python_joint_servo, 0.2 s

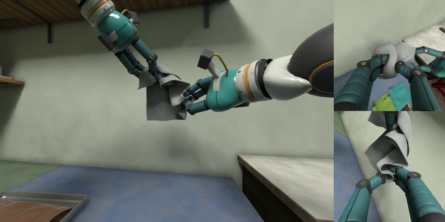R joints 49 34 -31 126 17 -54 76, 522 5 1149, 79 60 -8, 42 -44 79, 0, tips 0 -5 145, 12 2 146, -12 4 147. L joints 128 78 -100 119 -96 39 -43, 512 106 1217, 67 -44 -59, -55 -83 -1, 0, tips 0 9 146, 12 -4 146, -12 -4 147. Torso joints 487. Base. Head 9 0. Camera 197 13 1118, 99 15 0, 15 -99 0
right.servo_j([0.851, 0.588, -0.545, 2.193, 0.296, -0.947, 1.320])
right.gripper.move(0.000)
right.move_thumb(0.000, -0.005, 0.145)
right.move_index(0.012, 0.002, 0.146)
right.move_middle(-0.012, 0.004, 0.147)
left.servo_j([2.233, 1.362, -1.737, 2.083, -1.677, 0.682, -0.755])
left.gripper.move(0.000)
left.move_thumb(0.000, 0.009, 0.146)
left.move_index(0.012, -0.004, 0.146)
left.move_middle(-0.012, -0.004, 0.147)
torso.move(0.487)
base.move(0.000, 0.000, 0.000)
head.move(0.150, 0.000)

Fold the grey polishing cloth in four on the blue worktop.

right.servo_j([0.933, 0.654, -0.586, 2.205, 0.340, -1.010, 1.236])
right.move_thumb(0.000, 0.016, 0.133)
right.move_index(0.012, -0.013, 0.138)
right.move_middle(-0.012, -0.016, 0.137)
left.servo_j([2.215, 1.380, -1.739, 2.076, -1.645, 0.666, -0.819])
left.move_thumb(0.000, -0.012, 0.135)
left.move_index(0.012, 0.010, 0.139)
left.move_middle(-0.012, 0.013, 0.139)
head.move(0.150, 0.002)
